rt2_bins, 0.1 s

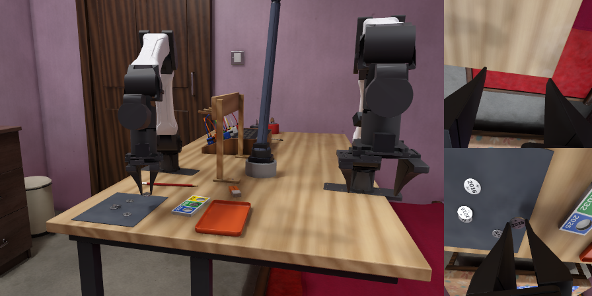R 375 -190 44, 14 7 -99, -48 88 -1, 19. L 396 296 111, 0 2 -100, -5 100 2, 75. Camera 1033 237 304, -92 -33 -20, -34 94 0

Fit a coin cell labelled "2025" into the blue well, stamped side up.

0 127 146 128 126 133 133 197 128 128 128 128 128 128 0
